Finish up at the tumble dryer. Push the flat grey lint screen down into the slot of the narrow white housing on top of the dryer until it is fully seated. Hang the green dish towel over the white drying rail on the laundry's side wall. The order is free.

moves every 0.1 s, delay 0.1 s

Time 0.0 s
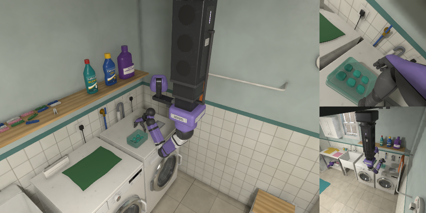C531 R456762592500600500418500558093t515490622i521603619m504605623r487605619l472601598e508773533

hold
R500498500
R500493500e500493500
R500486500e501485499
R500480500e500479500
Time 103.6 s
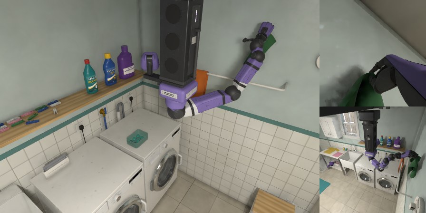C531 R674558592554527580522404517000t516549617i522566623m502556626r487551620l472553607e614641524

hold
hold
hold
hold
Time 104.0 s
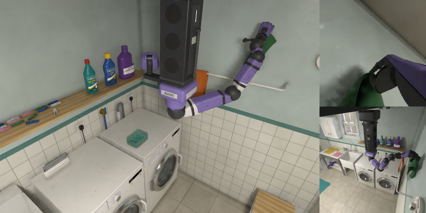C531 R674558592554527580522404517000t516549617i522566623m502556626r487551620l472553607e614641524

R500508500499500500500
R500518501497500500500
R500527500496500500500
R500532500495499501500
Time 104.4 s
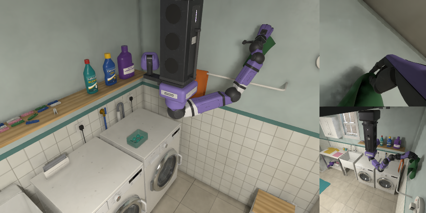C531 R674563592554529579522405520000t516549617i522566623m502556626r487551620l472553607e614644524

R500536500495499501500
R499536500496499501500
R499536499496500501500
R499535498496500501500
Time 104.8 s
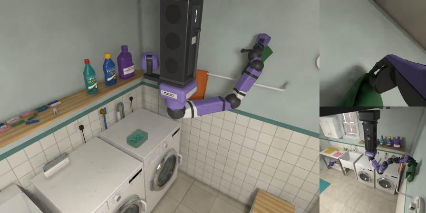C531 R674579592553535577523406526000t516549617i522566623m502556626r487551620l472553607e616655523

R499535498496499501500
R499535497496499501500
R498535496497500501500
R496535494498500501500
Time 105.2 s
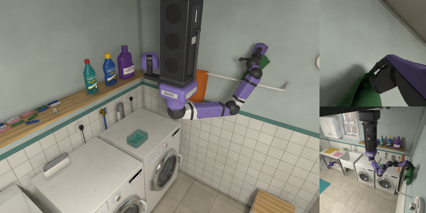C531 R673594590552539576524408531000t516549617i522566623m502556626r487551620l472553607e616666521

R493534492
R492532488
R489528484
R487523481501500499500
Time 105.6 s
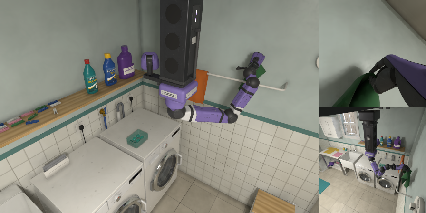C531 R670609586552541575525409532000t516549617i522566623m502556626r487551620l472553607e615680518

R487517481502500498500
R487511481502499498500
R486506480503499498500
R486505480503500498500
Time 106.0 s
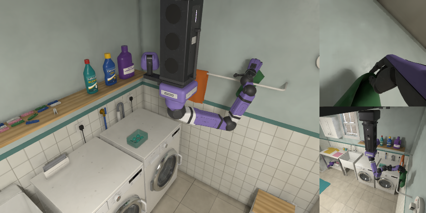C531 R664615578553537576522407529000t516549617i522566623m502556626r487551620l472553607e612690511

R486505480503500499500
R486505480504500498500
R487507480504500498500
R487508481503500499500
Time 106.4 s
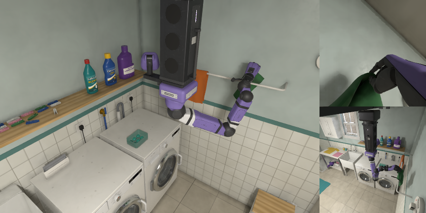C531 R658618569555531578520405524000t516549617i522566623m502556626r487551620l472553607e610697505

R487509481503500499500
R487512482504500500500
R488514483504500500500
R490515484503500500500
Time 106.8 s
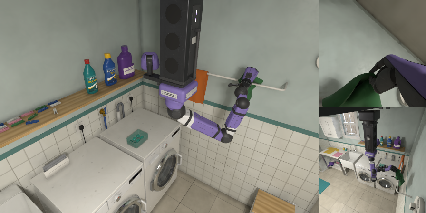C531 R652622561555526579519404519000t516549617i522566623m502556626r487551620l472553607e606705498

R491518486503500501500
R491520488503500501500
R493521489503501501500
R494522491503501502500
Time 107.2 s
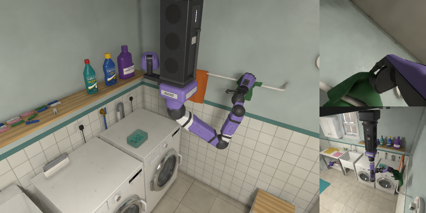C531 R648630555555523580520403515000t516549617i522566623m502556626r487551620l472553607e599715495

R495523492503500502500
R496523493503500502500
R497519495502501502500
R497514497501501502500
